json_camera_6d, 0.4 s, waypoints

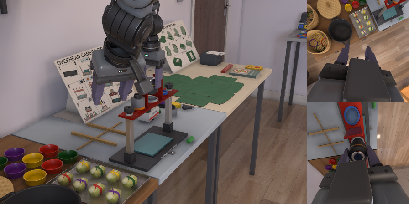R -11 -68 1418, 0 93 35, 87 18 -46, 53. L -93 -15 845, -24 59 77, 90 -15 40, 50. Base. Camera 1480, 0 -93 -35
{"right": {"position": [-0.011, -0.068, 1.418], "rotation": [0.496, -0.307, 0.812, 0.868, 0.179, -0.463], "gripper": 0.053}, "left": {"position": [-0.093, -0.015, 0.845], "rotation": [-0.355, -0.791, 0.498, 0.902, -0.151, 0.404], "gripper": 0.050}, "base": [0.000, 0.000, 0.000]}

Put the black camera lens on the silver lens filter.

{"right": {"position": [-0.011, -0.051, 1.427], "rotation": [0.497, -0.318, 0.808, 0.868, 0.176, -0.465], "gripper": 0.047}, "left": {"position": [-0.093, -0.015, 0.845], "rotation": [-0.356, -0.791, 0.497, 0.902, -0.151, 0.404], "gripper": 0.050}, "base": [0.000, 0.000, 0.000]}
